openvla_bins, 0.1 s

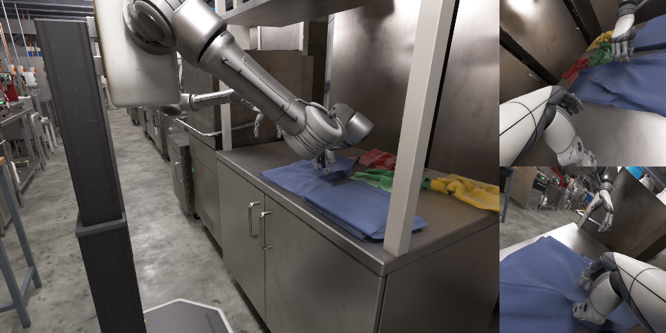R 279 12 1079, -5 89 46, -42 -44 80, 32, tips 15 27 134, 25 75 135, 7 75 135, -11 75 131. L 83 -146 1302, 2 95 32, -100 1 3, 87, tips 10 -1 134, 25 -103 136, 6 -104 135, -11 -105 131. Base. Camera 1280, -2 -95 -32

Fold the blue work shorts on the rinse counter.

128 125 126 127 128 127 78 128 128 128 128 128 128 128 128 128 128 128 128 132 130 129 129 139 131 193 128 127 128 128 129 128 128 129 128 128 130 128 128 128 128
